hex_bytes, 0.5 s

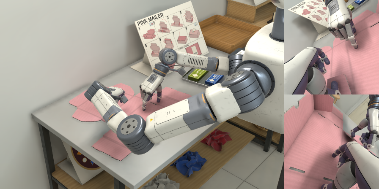R 38 951 1394, -2 100 1, -72 -1 -69, 51, tips 11 1 124, 13 91 125, 6 44 73, -10 41 65, -21 39 59. L -102 932 1342, 9 97 24, -36 25 -90, 29, tips 16 -16 107, 16 -77 108, 6 -44 75, -10 -40 66, -21 -39 60. Base. Camera 967, 0 54 84, 100 0 0

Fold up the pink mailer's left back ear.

80080080080080080076A8008008008008008008008008008008008008008008008077F68658118057FFB2C800800800800800800800800800800800800800800800800800800
